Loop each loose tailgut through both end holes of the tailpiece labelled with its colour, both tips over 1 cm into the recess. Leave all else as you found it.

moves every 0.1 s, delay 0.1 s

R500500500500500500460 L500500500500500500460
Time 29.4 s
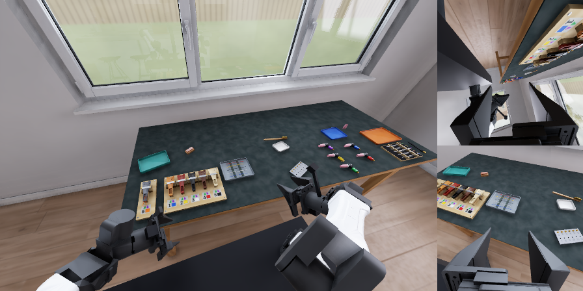C544 R562630336458559568587504550075 L458649296574553543457487590075

R499501501502496496460 L500500501499498500460
R498502502504490491460 L501500502497496499460
R497503505507483485466 L501500505495493498460
R495504507510479482500 L502499508494491498472
R493506510512475480500 L502499512493490497500
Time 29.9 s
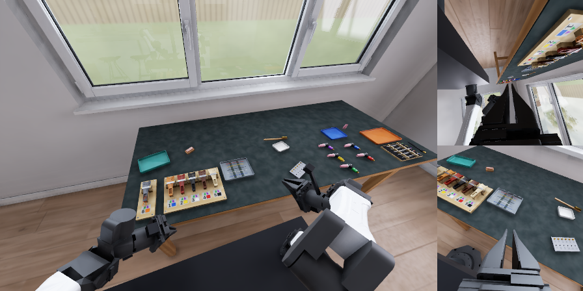C544 R561631337455561566578491562012 L458649297572554544452492587000

R490507512513473478500 L503499515492489497500
R488509515515471476500 L503499517492488496500
R486510517517469475500 L503498520492486496500
R484511520518466475500 L504498522491485495500
R482512521519464474500 L504498524491484495500
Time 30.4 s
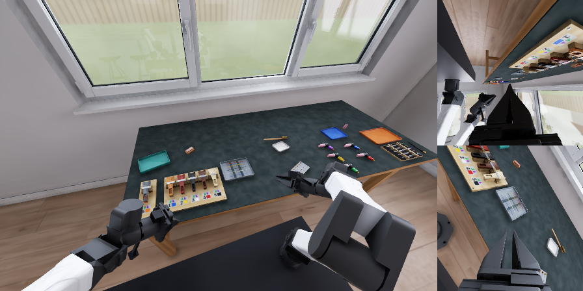C544 R556635343450564558533452582012 L459648304565556551436506576000

R481513522521461473500 L504498526491484495500
R480515523523459473500 L505498528491483494500
R479516523524459474500 L505498529491483493500
R478517524525458475500 L505498529491482493500
R477517525526457475500 L505499530492482493500
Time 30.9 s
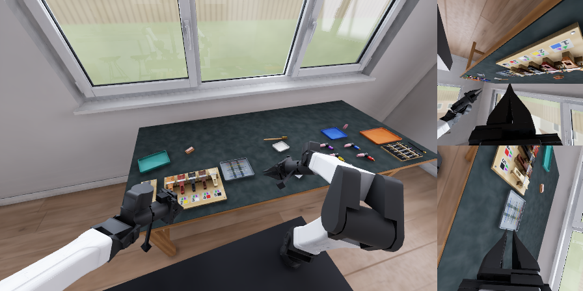C544 R547641353445569547458429556012 L462647316556559558419523555000

R476517526526455476500 L504499531492481492500
R476517526527455477500 L505500531493482492500
R476517527528455478500 L506500531493482491500
R476518526528455479500 L506500531494481491500
R477517526528455480500 L506501530494481491500
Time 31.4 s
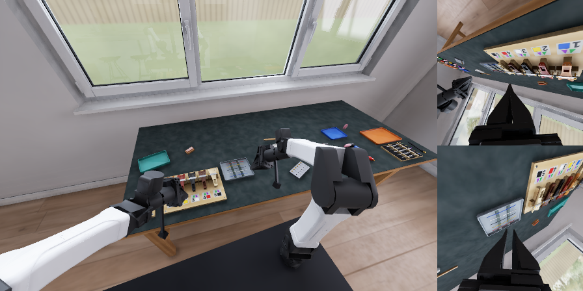C544 R536649365442573536419445480012 L464647330545561565411539526000

R478517524527456482500 L505502529495482491500
R480515522527457483500 L504503527495483491500
R481515520526458484500 L504503525496483491500
R482514519525460486500 L505503524496484492500
R484514518523462487500 L505504522497485492500
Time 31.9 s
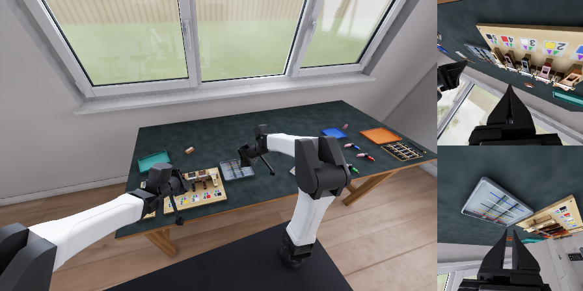C544 R527656375442577526448490415012 L467648343534561571415552497000

R485513517522464488500 L504505520498486492500
R487513515521466490500 L503506516498487492500
R489512512519469491500 L502507514498488493500
R492511509517472493500 L501508510498489494500
R495509506515476494500 L500509507499490495500
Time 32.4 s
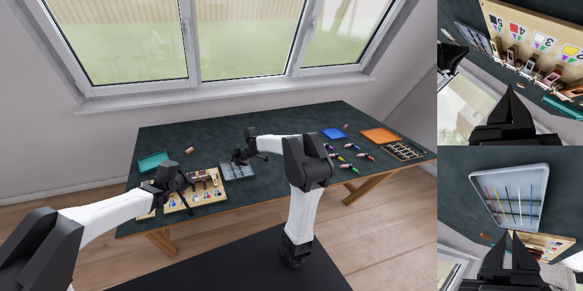C544 R521662382442579520501525403012 L468651350526561575424561477000

R497507503511483495500 L500506504500493496500
R499503501506491497500
R500501501 L501501501500499499500
hold
hold
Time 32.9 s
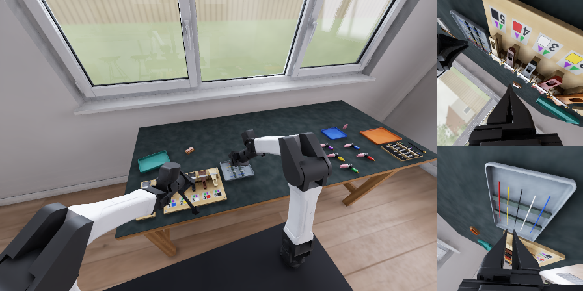C544 R520664383443580519521536409012 L468653352523560577429564471000

R501504501500499501500 L500502503
R504510502500498501500 L500506508499500500500
R506517502500497502500 L502509511
R508521502500497502500 L503511512499500500500
R505520501 L503512511499500500500
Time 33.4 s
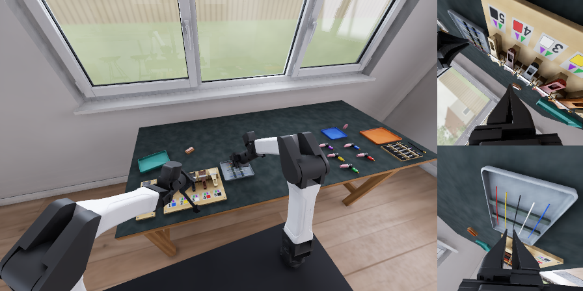C544 R521668384441579517523536410012 L469656354523561576429563470000

R500515501 L504512511498501500500
R498510501500499500500 L504511511
R498506501 L503511510498501500500
R499503501 L502509508
hold
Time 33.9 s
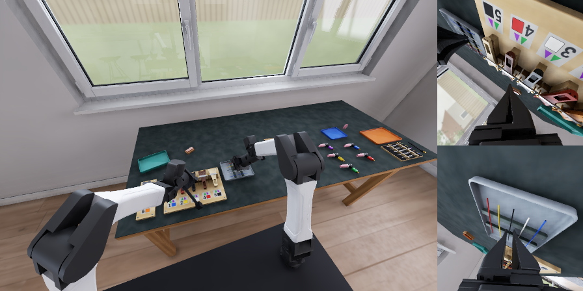C544 R522674384441579516524536410012 L470661359523563574428563469000

hold
L500501500
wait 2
R499500501500500500497 L500501500
hold
R500500500500500500497
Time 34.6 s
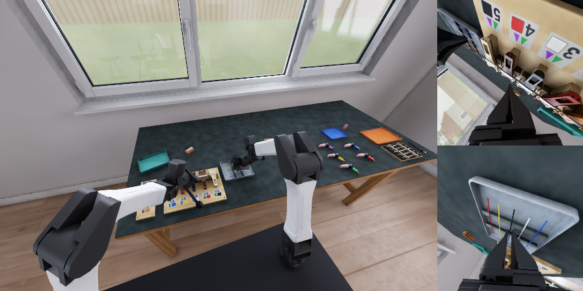C544 R522674384441579516524536410007 L470662360523563574428563469000

R500500500
R499498499
R498490496499502501500
R496481491498505502500
R493478484495511504500
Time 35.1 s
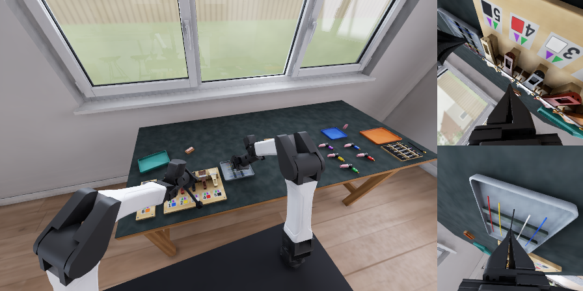C544 R521672383440579516523536409001 L470662360523563574428563469000

R489481477491518506500
R486485470487525508500
R484487464484531509500
R484489460482534510500
R484491457481536511500
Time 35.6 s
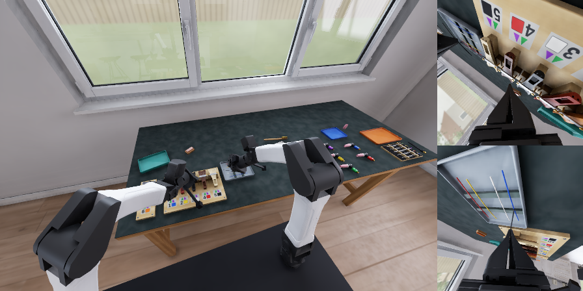C544 R515664371439575524485519403001 L470662360523563574428563469000

R483493455481538512500
R482496454481539512500
R481498455481539512500
R481501457481537512500
R481503461482535512500
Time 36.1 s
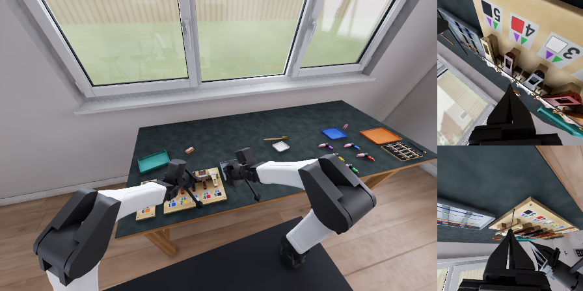C544 R507662350443573538432484429001 L470662360523563574428563469000

R483505465483533511500
R484506472485529509500
R486507479488525507500
R489509487492517505500
R492509494495510503500
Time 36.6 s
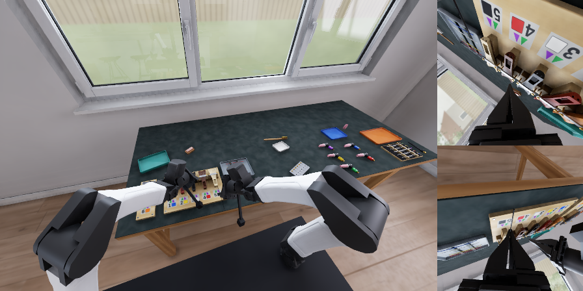C544 R499665336452575545413459474001 L470662360523563574428563469000

R495506498
R498503500
hold
hold
R500501501
R500503506
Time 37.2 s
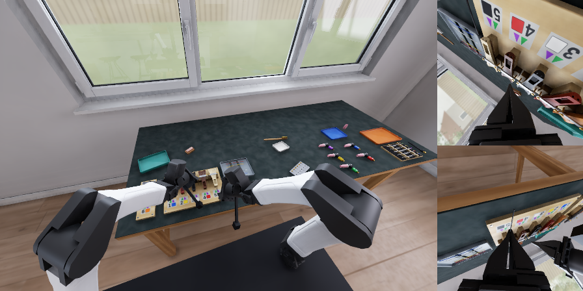C544 R497667335453575545412457480001 L470662360523563574428563469000

R500505510
R499504510
R499502507
hold
hold
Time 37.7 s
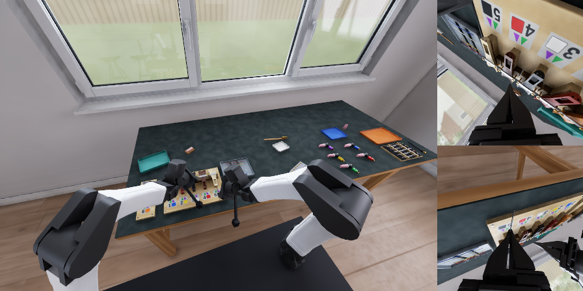C544 R497668339453576545412457480001 L470662360523563574428563469000

R500500501
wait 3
R500500503
R500500505
R499500507
R498500506
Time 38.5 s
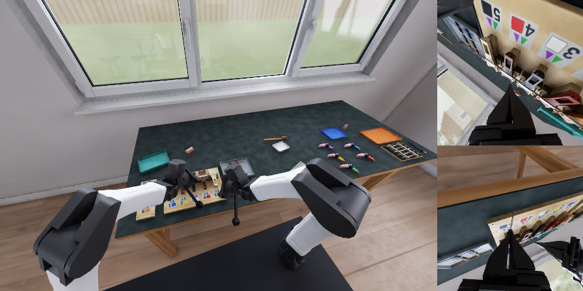C544 R498669340453576545412457480001 L470662360523563574428563469000

hold
R499500502
hold
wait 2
R498499505
R497499509
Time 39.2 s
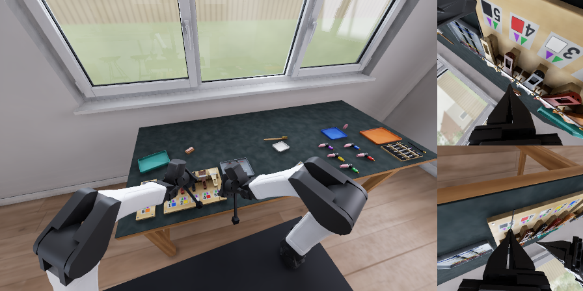C544 R498669341453576545412457480001 L470662360523563574428563469000

R497499512
R497500512
R498500508
hold
hold
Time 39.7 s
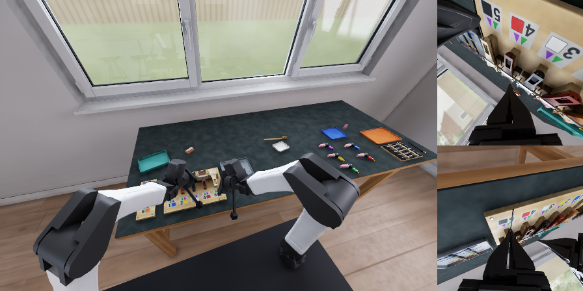C544 R496669345453575546412457480001 L470662360523563574428563469000

hold
R500501500500500500524
hold
hold
hold
R500499500
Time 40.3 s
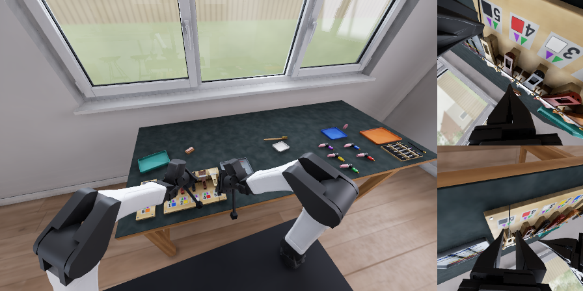C544 R496669346453575546412457480025 L470662360523563574428563469000

R501497499
R501495498502495499500
R501494497504486497500
R501496496507476495500
R501497495509468493500
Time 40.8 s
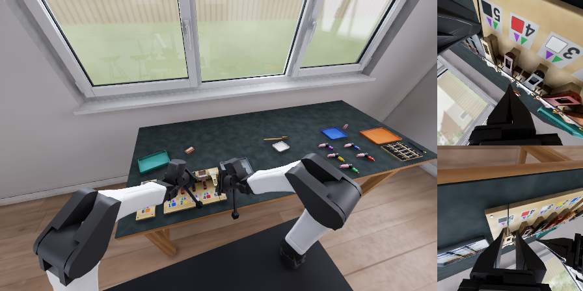C544 R497667345451575544413459473025 L470662360523563574428563469000

R501498494511462492500
R501498494512457491500
R501498493513453490500
R500499492514450489500
R500500491515448489500
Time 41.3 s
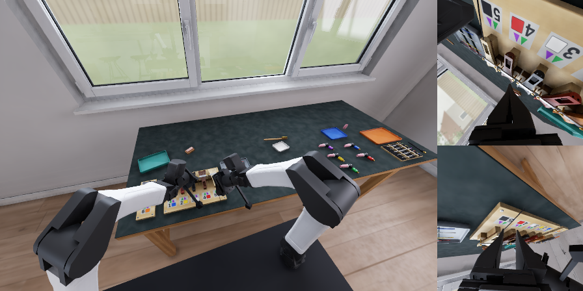C544 R497666342440577523442479421025 L470662360523563574428563469000

R501500491515447489500
R502500491515447489500
R502500492515448489500
R502501493515449489500
R502502494514451489500
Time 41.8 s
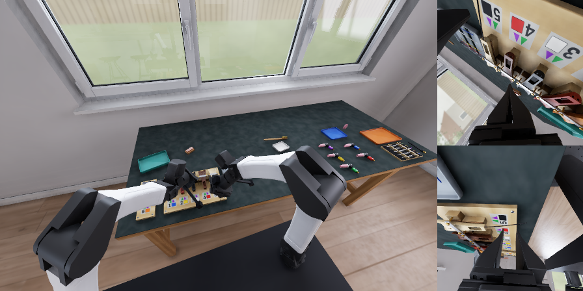C544 R498666339449586494521505402025 L470662360523563574428563469000

R502503495513454490500
R502503495512458491500
R502503496510463492500
R501503497509468493500
R500503498507477495500
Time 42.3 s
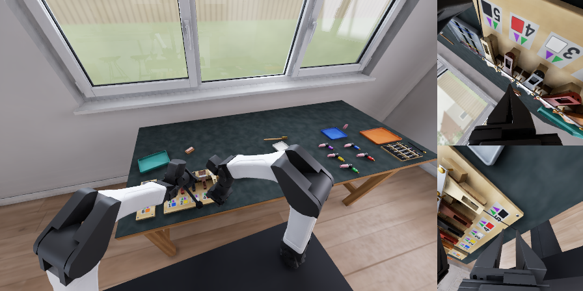C544 R499667336473595484581514443025 L470662360523563574428563469000

R500502499504487497500
hold
hold
hold
R501506500498500501500
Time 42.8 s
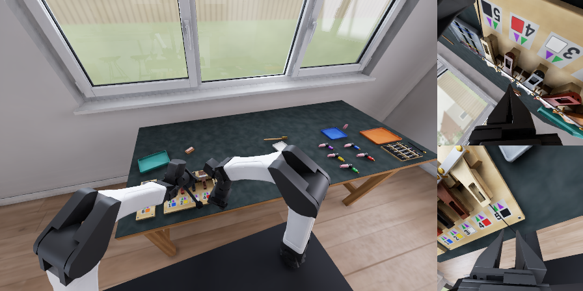C544 R499668336480597485591513461025 L470662360523563574428563469000

R501511501497500502500
R500512500497500502500
R499509500
hold
R500503500
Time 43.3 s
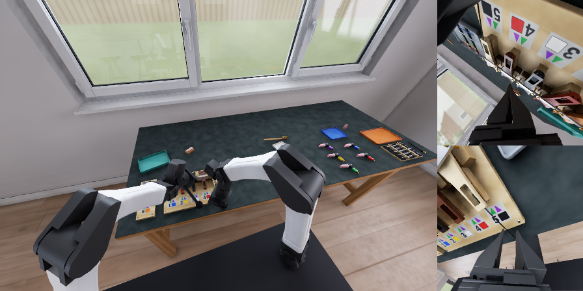C544 R499672336478596482591513461025 L470662360523563574428563469000

R500501500
hold
hold
R499500500500500500497
R499500500500500500496
R500500500
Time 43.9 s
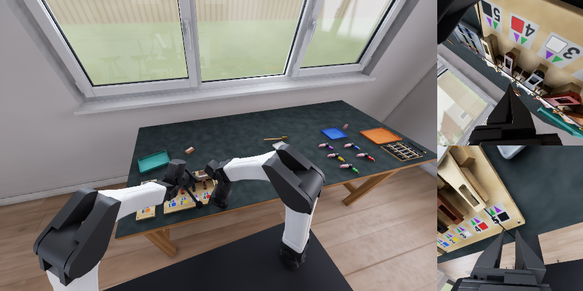C544 R499672336478596482591513461022 L470662360523563574428563469000

R500500500500500500497
hold
R500500500500500500497
hold
R500501500500501500497
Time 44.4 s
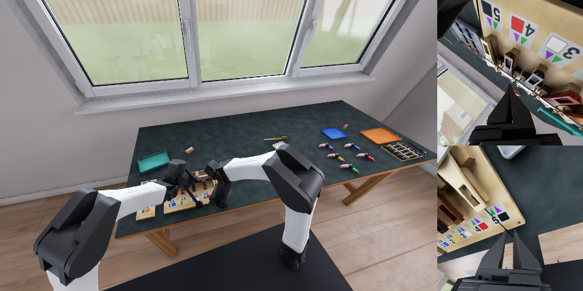C544 R498672336478596482591513461015 L470662360523563574428563469000

hold
R501500500500500500497
hold
R500500500500500500497
hold
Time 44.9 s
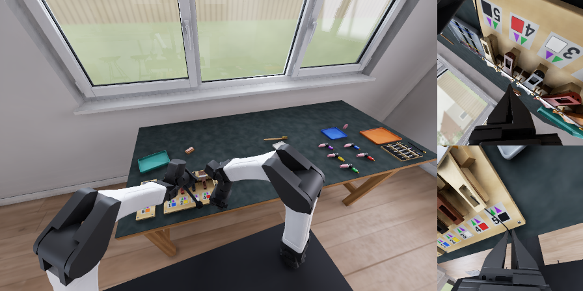C544 R499672336478596482591513461008 L470662360523563574428563469000

hold
R500498499498504501500
R498495500496511503500
R495493501494519505500
R493492501492524506500
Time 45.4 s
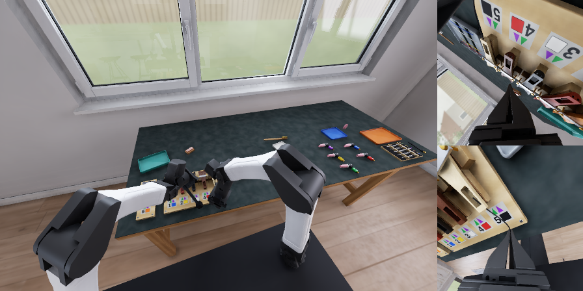C544 R497671336473595482587515453001 L470662360523563574428563469000

R491493502491528507500
R490494503490531508500
R489495504490533508500
R489496505489535508500
R490496506488537507500
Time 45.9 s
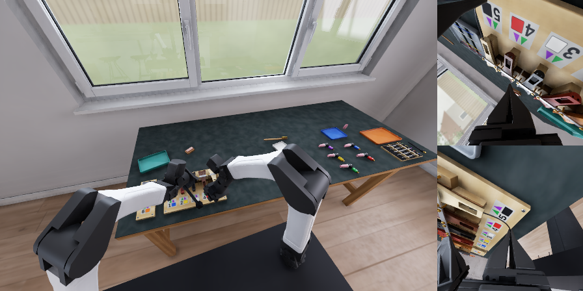C544 R493668337454587485554514417001 L470662360523563574428563469000

R494497507486539507500
R497498507485539506500
R501500508484540506500
R503500508484540504500
R504501508484540502500
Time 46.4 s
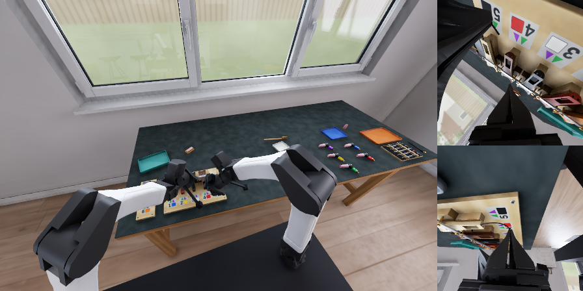C544 R490667340439579500495495400001 L470662360523563574428563469000

R505502506484539499500
R506503505483539496500
R507503504484537494500
R508503503485535493500
R510504502486533492500
